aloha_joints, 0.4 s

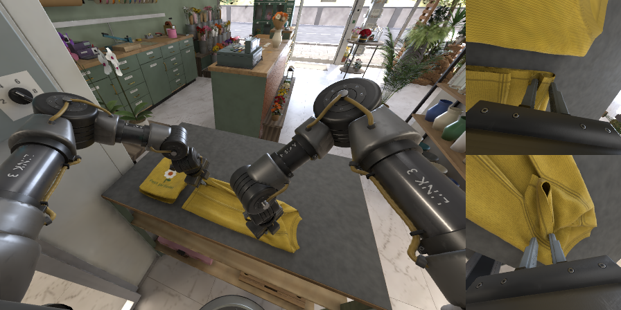R joints 101 -8 -124 119 -71 -7 -9, 394 -89 831, 18 -25 -95, 66 -69 30, 24. L joints 95 27 -120 102 -49 -20 55, 582 176 825, 36 -11 -93, 88 -27 38, 24. Torso joints 703. Base. Camera 133 8 1404, 73 7 -68, 10 -100 0
[1.662, 0.463, -2.102, 1.785, -0.852, -0.341, 0.953, 0.22, 1.770, -0.147, -2.162, 2.081, -1.242, -0.121, -0.160, 0.21, 0.703, 0.000, 0.000, 0.000]

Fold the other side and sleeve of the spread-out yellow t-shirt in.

[1.676, 0.422, -2.095, 1.709, -0.928, -0.187, 0.957, 0.22, 1.759, -0.062, -2.138, 2.105, -1.183, -0.141, -0.223, 0.22, 0.703, 0.000, 0.000, 0.001]
